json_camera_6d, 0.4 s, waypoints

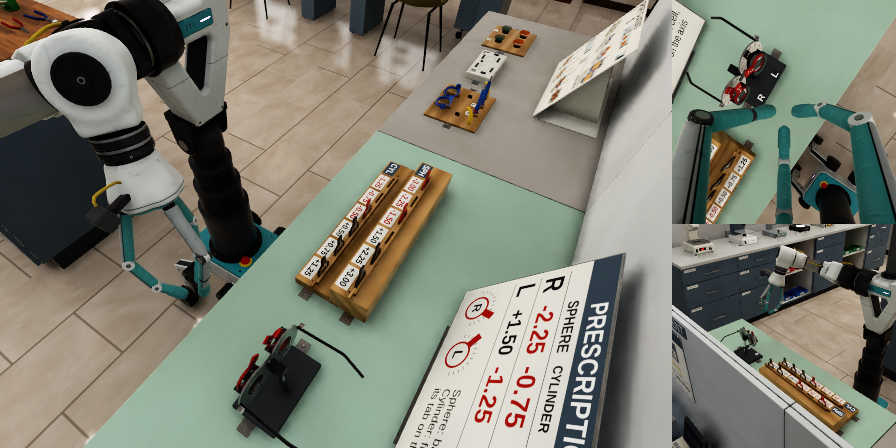R -202 88 528, 14 82 56, -83 -21 52, 21, tips 0 -18 199, 14 9 199, -15 9 199. Base. Camera 1542, 3 -63 -78
{"arm": {"position": [-0.202, 0.088, 0.528], "rotation": [-0.540, 0.537, -0.648, -0.829, -0.207, 0.520], "gripper": 0.021, "thumb": [0.000, -0.018, 0.199], "index": [0.014, 0.009, 0.199], "middle": [-0.015, 0.009, 0.199]}, "base": [0.000, 0.000, 0.000]}

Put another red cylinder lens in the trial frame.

{"done": true}
